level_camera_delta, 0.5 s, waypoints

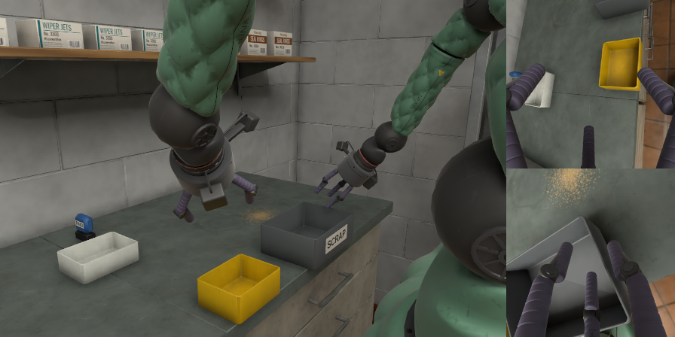R 205 349 1060, -54 74 40, 60 0 80, 45. L -62 202 624, 5 63 78, 97 14 -18, 102. Camera 463, 0 25 97, 100 0 0

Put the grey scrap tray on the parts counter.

R488556508500500500500 L500500501
